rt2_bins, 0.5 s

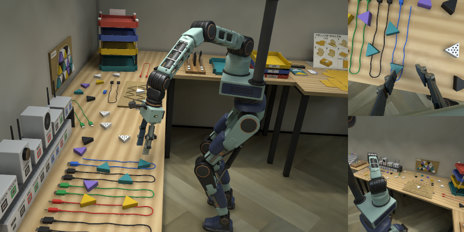R 355 634 74, 16 12 -98, 59 -81 0, 64. Base. Camera 19 1796 788, 17 -89 -43, -97 -21 7

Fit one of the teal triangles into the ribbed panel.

0 120 151 108 129 126 127 137 128 128 128
